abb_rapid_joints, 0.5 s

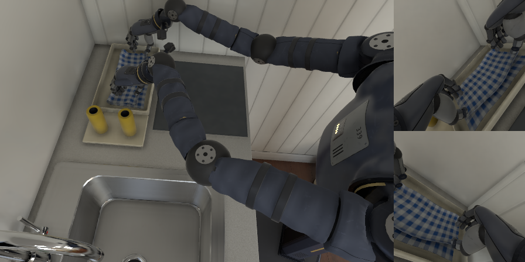R joints 60 17 -22 49 33 -59 -7, 785 -263 62, 15 2 -99, 97 18 15, 28, tips 15 25 124, 21 68 125, 4 69 125, -13 69 122, -27 71 109. L joints 78 -6 -83 46 37 -61 61, 729 -76 61, 15 -1 -99, -99 2 -15, 29, tips 15 -25 124, 21 -69 126, 4 -69 125, -13 -68 122, -28 -71 109. Torso joints 731. Base. Camera 368 405 742, 12 -52 -85, -94 -34 7
T_ROB_R: MoveAbsJ [59.9,17.5,-22.2,49.5,33.5,-59.5,-6.7], vmax, fine, tool0;
T_ROB_R: g_MoveTo 27.8;
T_ROB_R: Set_thumb [15.2,25.5,124.3];
T_ROB_R: Set_index [21.1,68.0,125.5];
T_ROB_R: Set_middle [4.0,68.5,125.2];
T_ROB_R: Set_ring [-12.9,68.9,121.9];
T_ROB_R: Set_little [-27.4,70.7,108.9];
T_ROB_L: MoveAbsJ [78.0,-5.6,-82.8,46.4,37.0,-60.9,61.3], vmax, fine, tool0;
T_ROB_L: g_MoveTo 28.7;
T_ROB_L: Set_thumb [15.0,-25.1,124.2];
T_ROB_L: Set_index [21.1,-68.7,125.7];
T_ROB_L: Set_middle [4.1,-68.9,125.2];
T_ROB_L: Set_ring [-12.8,-68.4,121.6];
T_ROB_L: Set_little [-27.6,-70.8,109.0];
Set_torso [730.6];
Set_base [0.0,0.0,0.0];

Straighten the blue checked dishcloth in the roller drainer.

T_ROB_R: MoveAbsJ [62.0,17.6,-22.9,47.3,34.9,-65.1,-8.7], vmax, fine, tool0;
T_ROB_R: g_MoveTo 28.1;
T_ROB_R: Set_thumb [15.3,25.2,124.5];
T_ROB_R: Set_index [21.1,68.2,125.6];
T_ROB_R: Set_middle [4.0,68.6,125.5];
T_ROB_R: Set_ring [-12.8,68.3,122.2];
T_ROB_R: Set_little [-27.3,70.8,108.9];
T_ROB_L: MoveAbsJ [79.6,-7.6,-83.2,43.1,44.1,-63.8,57.8], vmax, fine, tool0;
T_ROB_L: g_MoveTo 28.8;
T_ROB_L: Set_thumb [15.0,-25.6,124.3];
T_ROB_L: Set_index [21.0,-68.4,125.5];
T_ROB_L: Set_middle [4.1,-69.0,125.3];
T_ROB_L: Set_ring [-12.8,-68.9,122.2];
T_ROB_L: Set_little [-27.3,-71.2,108.8];
Set_base [0.1,0.0,0.0];
